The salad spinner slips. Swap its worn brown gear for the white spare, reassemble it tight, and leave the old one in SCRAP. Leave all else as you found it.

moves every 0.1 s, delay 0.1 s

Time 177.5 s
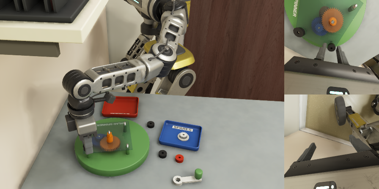C535 R481769635500600500546500411110e520656654 L465654405501600500516500401033e518607452

L500500500500558500500
L499500500500557500500
L500500500500557500500
L500500500501558500500
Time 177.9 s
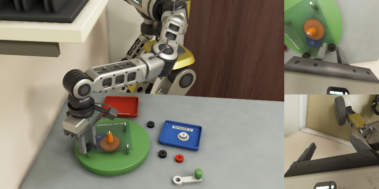C535 R481769635500600500546500411110e520656654 L465654405500600499427500432033e519607452

L500500500501558500500
L500500500500557500500
L500500500500548500500
L500500500500526500500
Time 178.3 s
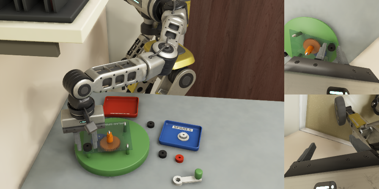C535 R481769635500600500546500411110e520656654 L465654405500600500400500500033e519606452

L500500500500508500500
hold
hold
L500500500500500500467
